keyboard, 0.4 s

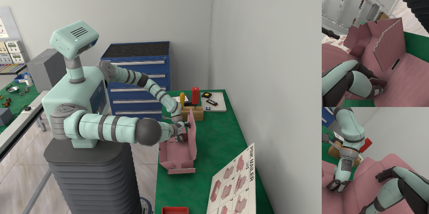R 69 764 912, 28 91 30, 62 -41 67, 81, tips 13 -10 103, 17 89 104, 3 89 106. L 67 900 1012, 25 97 0, -2 0 100, 0, tips 12 -30 104, 17 -38 104, 3 -40 104. Base. Camera 1745, -3 55 84, 100 6 0

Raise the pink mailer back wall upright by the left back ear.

R> d50 f12 w3 middle 0 2 -1
